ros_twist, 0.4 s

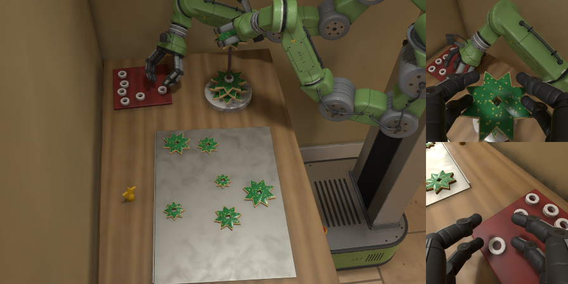R 739 -125 926, 43 64 -64, 83 -56 0, 37, tips 18 -27 147, 18 27 147, -18 27 147, -18 -27 146. L 524 -99 1123, 42 -64 -64, -84 -55 0, 46, tips 18 32 146, 18 -30 146, -18 -41 146, -18 42 147. Base. Camera 720 1025 2013, -8 -62 -78, -99 12 1

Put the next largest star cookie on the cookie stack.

right_twist: {linear: {x: -0.001, y: 0.004, z: -0.026}, angular: {x: 0.00, y: 0.00, z: 0.00}}
right_gripper: {position: 0.038}
right_thumb: {thumb_x: 0.000, thumb_y: 0.000, thumb_z: 0.000}
right_index: {index_x: 0.000, index_y: 0.000, index_z: 0.000}
right_middle: {middle_x: 0.000, middle_y: 0.000, middle_z: 0.000}
right_ring: {ring_x: 0.000, ring_y: 0.000, ring_z: 0.000}
left_twist: {linear: {x: 0.001, y: 0.001, z: -0.013}, angular: {x: 0.00, y: 0.00, z: -0.02}}
left_gripper: {position: 0.046}
left_thumb: {thumb_x: 0.000, thumb_y: 0.000, thumb_z: 0.000}
left_index: {index_x: 0.000, index_y: 0.000, index_z: 0.000}
left_middle: {middle_x: 0.000, middle_y: 0.000, middle_z: 0.000}
left_ring: {ring_x: 0.000, ring_y: 0.000, ring_z: 0.000}
cmd_vel: {linear: {x: 0.000, y: 0.000}, angular: {z: 0.000}}
